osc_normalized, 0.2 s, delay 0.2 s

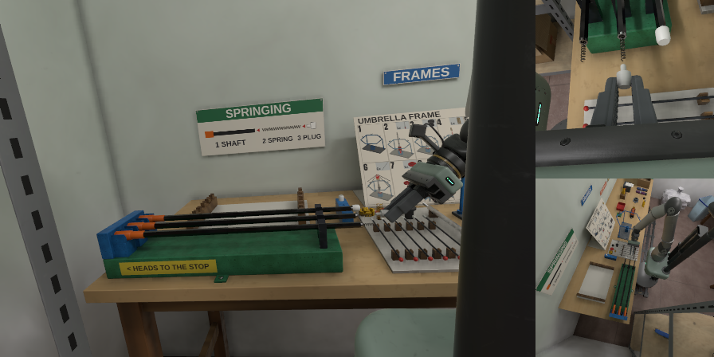R 318 109 78, -8 76 -64, 100 4 -9, 13. Camera -229 264 289, 96 15 -22, 13 -99 -9

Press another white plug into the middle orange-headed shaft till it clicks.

[-0.004, 0.038, -0.007, 0.000, 0.000, 0.000, 0.99]
